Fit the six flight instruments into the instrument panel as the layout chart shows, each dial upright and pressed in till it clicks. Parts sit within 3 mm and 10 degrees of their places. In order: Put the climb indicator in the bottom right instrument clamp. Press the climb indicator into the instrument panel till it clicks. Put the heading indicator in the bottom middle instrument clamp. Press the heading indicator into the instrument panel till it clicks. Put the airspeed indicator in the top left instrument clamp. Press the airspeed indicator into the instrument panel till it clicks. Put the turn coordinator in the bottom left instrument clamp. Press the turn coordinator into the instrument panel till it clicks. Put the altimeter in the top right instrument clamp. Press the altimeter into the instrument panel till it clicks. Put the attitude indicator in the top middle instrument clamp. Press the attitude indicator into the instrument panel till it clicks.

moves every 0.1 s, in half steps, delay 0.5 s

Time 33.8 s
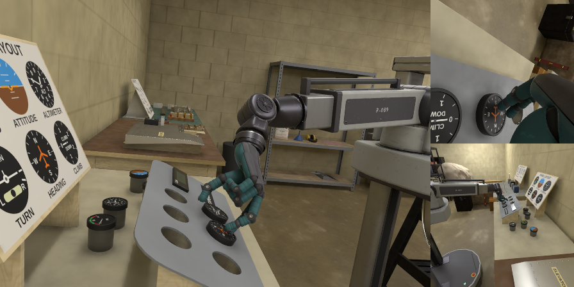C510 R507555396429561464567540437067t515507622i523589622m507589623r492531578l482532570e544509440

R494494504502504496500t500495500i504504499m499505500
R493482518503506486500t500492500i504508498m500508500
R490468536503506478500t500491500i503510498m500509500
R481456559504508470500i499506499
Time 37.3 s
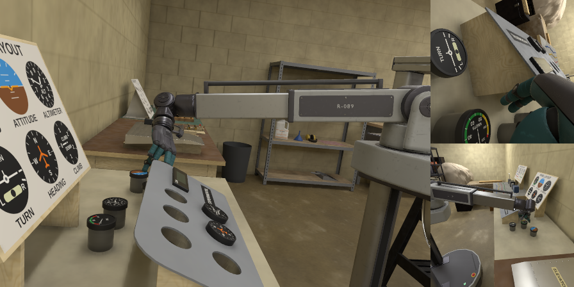C510 R461565480462588472558500419088t515496622i524598620m506599623r492531578l482532570e486517511

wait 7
R500510498t500501500i500486503m500499500
R502522498t500505500i500482503m500495500
R504532498t500508500i500482502m500492500
R502534500t500510500i500489500m500490500
R500528500t500511500i500494500m500490500
R500522500t500510500i500506500m500489500
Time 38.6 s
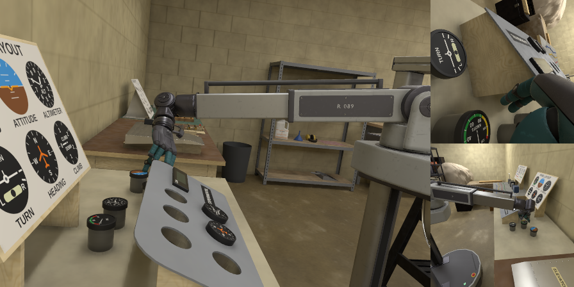C510 R461565479462588472558500419088t515496622i524598620m506599623r492531578l482532570e486517511

Rt500501500m500489500
Rt501498500i500505500m501500500
R498500498t501508499i500495500m500498499r500500497l501500499
Rt501523496i499486499m500490497r500499496l501499496
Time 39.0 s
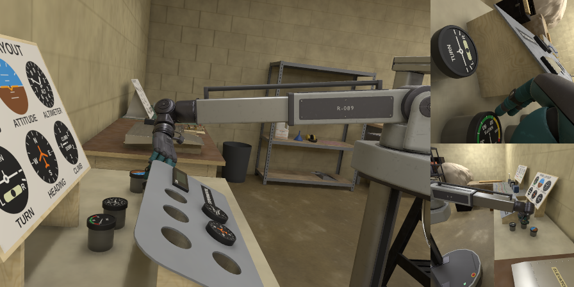C510 R462571479462588472558500419066t515504622i524579623m506591623r492531578l482532570e487522511

Rt502530494i499484499m499485497r500499496l502499496
Rr500499496l502499496
Rt502529493i499483498m500484496r500499496l501500496
Rm500484496r500499496l501499496
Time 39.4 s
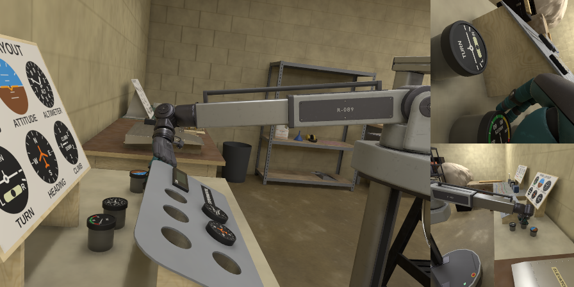C510 R462574479462588472558500419058t515509622i524584623m506581623r492531578l482532570e487525511

Rr500499496l501499496
R500500500i498484498r500499496l501500496
Rr500499496
Rr500499496l500500498
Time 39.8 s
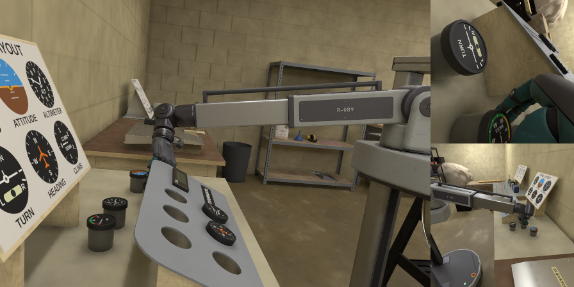C510 R462574479462588472558500419053t515513622i524581623m506580622r492530575l483531566e487525511

R500494500r500500496l500500498
R500484500
R498464498
R498442498r500500497
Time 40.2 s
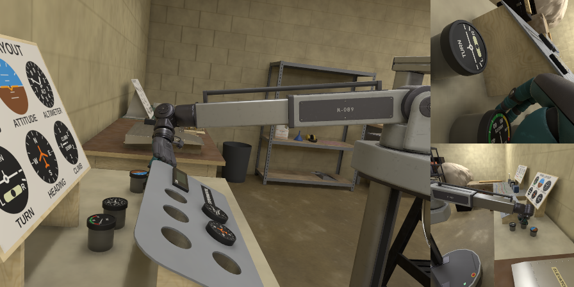C510 R462574479462588472558500419052t515513622i524580623m507580622r492529570l484530560e487525511

R500418498
R500394500
R502380492
R507378478502500500500
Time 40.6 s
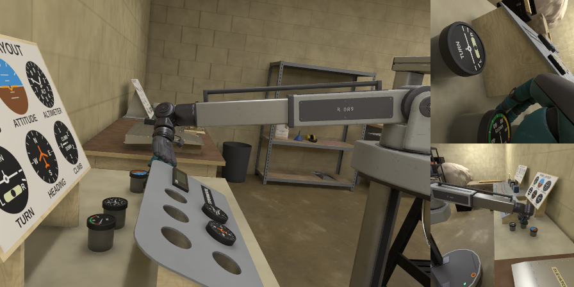C510 R462573479462588472558500419052t515513622i524580623m506580622r492528566l483530557e487523511

R518386455504500498500
R532402428504498494500
R541426402504498492500
R544450388504498494500
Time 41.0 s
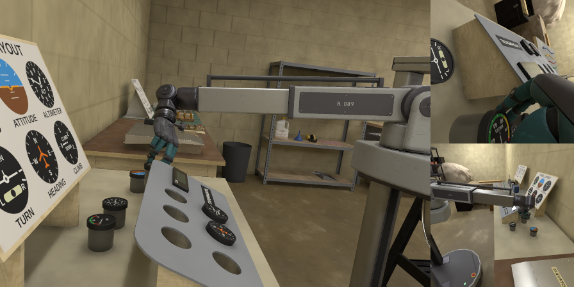C510 R462556479462588472558500419052t515513622i524580623m506580622r492528564l483531556e487509511

R546468378504498496500
R548482376502498498500
R548490376500498500500
R546498374500498504500
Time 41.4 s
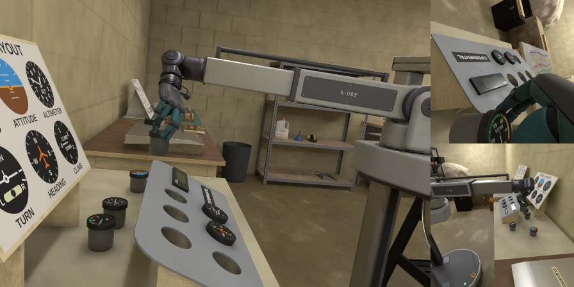C510 R466532470463589475559501419052t515513622i524580623m506580622r492528564l483531556e490488502

R545506374500498508500
R543512374497498512500
R541516372495498514500
R541520374495498516500
